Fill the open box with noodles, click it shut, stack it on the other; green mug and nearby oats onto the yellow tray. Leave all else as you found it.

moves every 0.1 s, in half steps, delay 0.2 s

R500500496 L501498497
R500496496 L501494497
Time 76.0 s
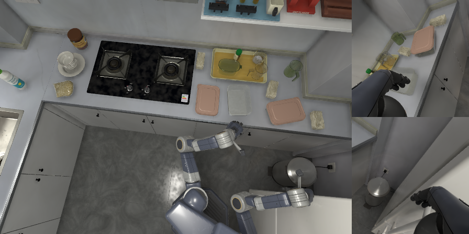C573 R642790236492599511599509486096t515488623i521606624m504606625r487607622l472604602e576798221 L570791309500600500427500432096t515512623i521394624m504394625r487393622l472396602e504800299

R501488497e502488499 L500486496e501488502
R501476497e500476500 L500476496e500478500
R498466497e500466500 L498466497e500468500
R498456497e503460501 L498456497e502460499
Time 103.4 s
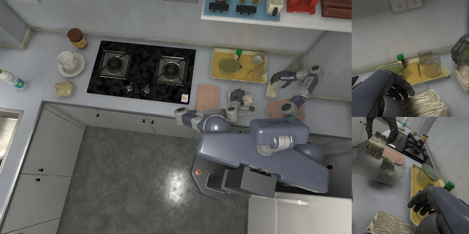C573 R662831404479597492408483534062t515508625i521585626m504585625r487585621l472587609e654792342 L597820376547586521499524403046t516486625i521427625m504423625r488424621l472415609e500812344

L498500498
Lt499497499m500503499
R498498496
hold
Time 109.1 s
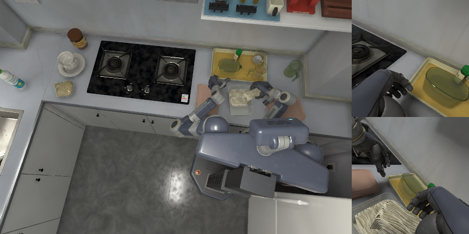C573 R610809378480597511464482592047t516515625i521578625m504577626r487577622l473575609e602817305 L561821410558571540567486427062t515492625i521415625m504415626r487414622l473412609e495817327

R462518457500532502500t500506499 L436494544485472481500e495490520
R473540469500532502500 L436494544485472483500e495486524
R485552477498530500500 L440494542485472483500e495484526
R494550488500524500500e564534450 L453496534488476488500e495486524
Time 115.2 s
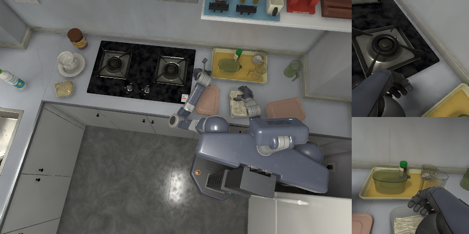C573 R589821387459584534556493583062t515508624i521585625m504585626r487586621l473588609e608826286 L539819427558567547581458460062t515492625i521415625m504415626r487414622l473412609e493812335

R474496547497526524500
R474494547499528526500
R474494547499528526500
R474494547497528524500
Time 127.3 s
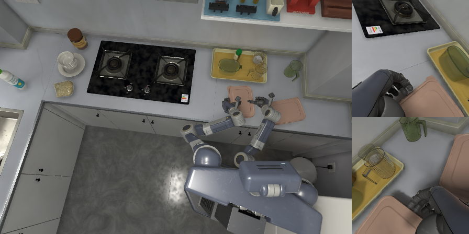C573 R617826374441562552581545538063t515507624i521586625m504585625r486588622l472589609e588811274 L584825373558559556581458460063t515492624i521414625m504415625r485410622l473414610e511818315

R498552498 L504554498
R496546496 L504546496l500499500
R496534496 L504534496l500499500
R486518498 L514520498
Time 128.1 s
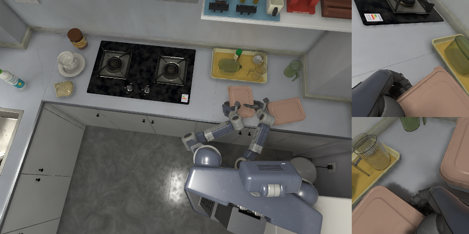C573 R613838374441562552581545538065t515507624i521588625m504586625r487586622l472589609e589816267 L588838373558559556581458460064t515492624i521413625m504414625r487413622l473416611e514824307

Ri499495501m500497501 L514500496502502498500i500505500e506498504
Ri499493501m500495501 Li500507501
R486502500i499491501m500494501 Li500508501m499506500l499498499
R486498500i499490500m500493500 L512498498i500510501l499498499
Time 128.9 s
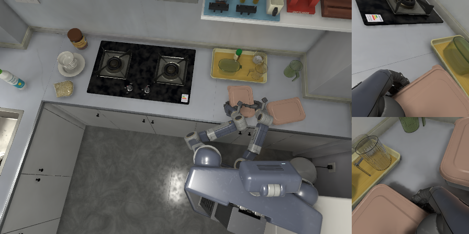C573 R612835374443563553582544537067t515507624i521590625m504589625r487587622l472589609e588815268 L589835373556559558583459461067t515492624i521410625m504411626r487413622l474417611e517823309

R486418496i500486500m500491499 L514420494i500513500l499498499e517468550
R488416496500498504500m500491499 L518418494500508498500i500513500m500509499l499498499e521466548
R498430492500504504500i500485500m500490499 L528430494500514498500i500513500l500498499e521468540
R508448486500512504500r501500500 L540448493502522498500i500514500m500509499r501500500l499495498e514474532
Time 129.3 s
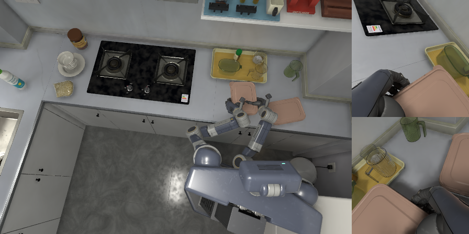C573 R613818373443563553582544536066t515507624i521589625m504588625r487586622l472589609e585809273 L589819373557559557582459461066t515492624i521411625m504412626r487414622l473416611e520817318

R522468478502520504500i500485500r500501500 L554468493502530496500i500514500e510482522
R530482472502526502500i500485500 L566482493500538496500i500515499r500499500e508486516
R534490472500530502500i500484500m501490499 L572492493500542498500e506486514
R536494471500532504500 L576496493502542498500m500509499l500499500e506488514
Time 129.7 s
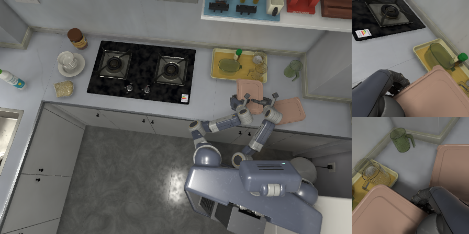C573 R621811369453563562587544521065t515507624i521588625m504587625r488586622l472589609e583807274 L598811373566559546574458447065t515492624i521412625m504413625r488414622l473415610e522813323

R536498473502534504500i500484500m500490500 L578498491502544496500i500515500e510488512
R536498475502532502500i500484500 L580496491500544496500e512486514
R534496478502532502500i500484500 L580496489500544496500i501515500m501508500l499498499e516482516
R534496480502532504500 L582498487500544498500l499498499e518482518
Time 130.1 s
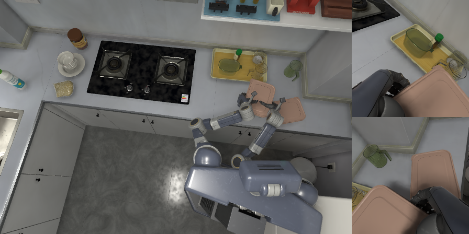C573 R635811362475563574590544493063t515507624i521587626m504585626r487587622l472589609e583809272 L613811373577559524554459427064t515493624i521413625m504414625r488413622l473414610e523810327

R532498482502532504500m501492499 L582498487500544498500i500516500e522480518
R534496484502532502500i500484499 L584496485500544496500l500499500e526478518
R534496486502532502500 L584496483500544496500e530474518
R534496488504534502500 L586496483498544496500i500516499e534472518
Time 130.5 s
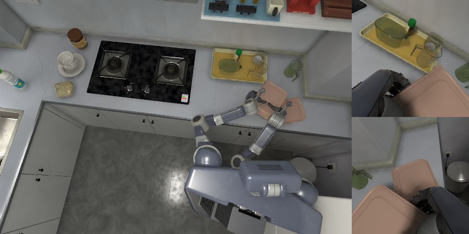C573 R645811357494563577585544471063t515507624i521586626m504585626r487587622l472589609e583808272 L626811373580560504535459416064t515493624i521413626m504414625r488413622l473416611e527805330

R534496490504534502500 L586496481498544496500l499498499e542470517
R536498491504532502500 L588498479500542498500i500517499l499498499e546470515
R536496493504532502500i499484499m500493499 L590498479500542498500
R536496495504532502500 L590496477498544496500l500499500
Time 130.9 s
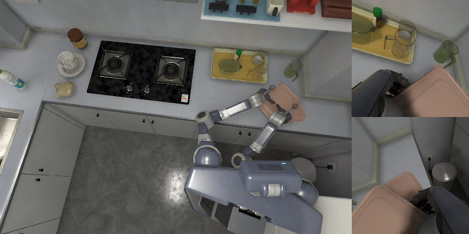C573 R656811352516563576574544448063t515507624i521586626m504585625r487587622l472589609e584807275 L642811372578560482510459410064t515493624i521414625m504415625r488413622l473416611e535799334

R538496497504532502500 L588496475498544496500
R538496499504530500500m500493499 L586496473498542498500m500507499
R528496502504524500500 L574496473498534498500l499498499
R518494506504516502500e506480524 L556496473500526498500l499498499
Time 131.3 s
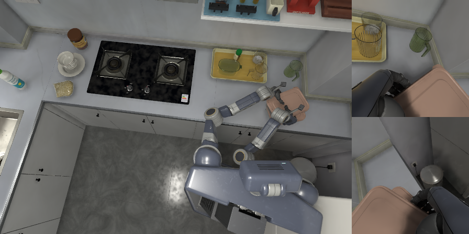C573 R667811348536563569557544430063t515507624i521586626m504585625r487587622l472589609e586804280 L658811371570559460485458411064t515493624i521414625m504415625r488413622l473415610e549791336

R508494510504506500500 L532496474500516496500l500498499
R496494512504500500500m500494499 L516494474l500499500
R492496514
Li500517498
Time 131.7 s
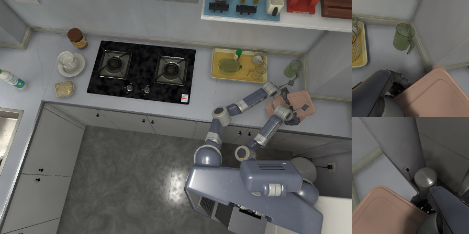C573 R670811347543563565549544425063t515507624i521586626m504586625r487587622l472589609e587802283 L665811370566559454476459412064t515493624i521414625m504415625r488413622l474417611e555787335

Ri500483498 Lm499506499l499498499
Rm501493500 L510498476496506500500m499506500l499498499
Li500517499l499496499
R494502514504496502500 L510504476496508500500
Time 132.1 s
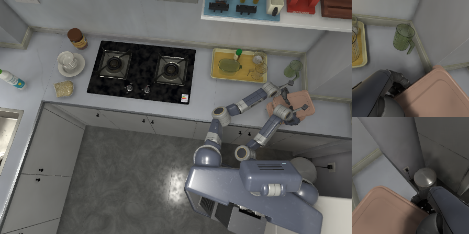C573 R670811347543563565549544425063t515507624i521586625m504586625r487587622l472589609e587802283 L665811370566559454476459412063t515493624i521414625m504415625r488413622l473417611e555787335

R494512514502498504500i500483499 L512518476496510502500m500506500
R496520514500498504500 L514522476494510504500
R496520514502498504500 L514520476
R494518514 L512518476
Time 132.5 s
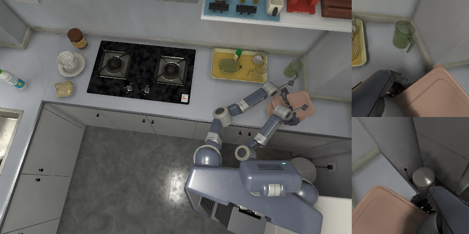C573 R671814347543565563547544423064t515507624i521586625m504586625r487587622l472589609e588802283 L665814371564560452475457413064t515493624i521414625m503415625r488413622l472412610e557787334

R494516512 L508518476498506500500
R492516514i500482500 L508518476m501505499
R492516514 L508518476i500518499
R494510514 L508512476i500518500
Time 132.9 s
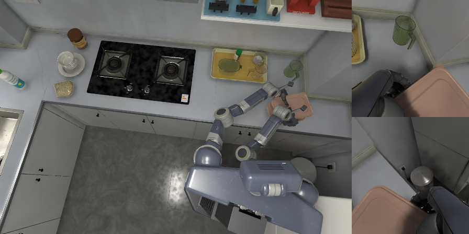C573 R671819347543565563546544423064t515507624i521586625m504586625r487587622l472589609e588804282 L666819371563561451475456413064t515493624i521414625m504415625r488413622l472412610e558788333

R494504514i499482499 L506506476m500505500
Li499518500
Rm499494500
hold
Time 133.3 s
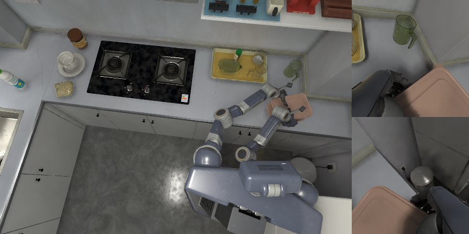C573 R671820347543565563546544423063t515507624i522585626m505585625r487587622l472589609e589805281 L665820371564560452475457413063t515493624i522414626m505415625r488413622l472412610e558789333

R494504508t500492500i498492501m499504500r500508500l500505499 L506508486t500508500i499509501m499495501r500492500l500492497
R498510492t500483500i498503503m499512501r500513500l500511496 L504512500t500510500i499504502m499490501r500489500
R502512478t500483499i498509502m499518501r500515500l500512495 L500512512t500509500i498501501m499488500l500493497
R508506468t500489498i499511499m500517499l500510495 L496506522t500504500i499497500m500493499
R506482470i501513497r500507500 L496484524t499501500i500491499l500498499
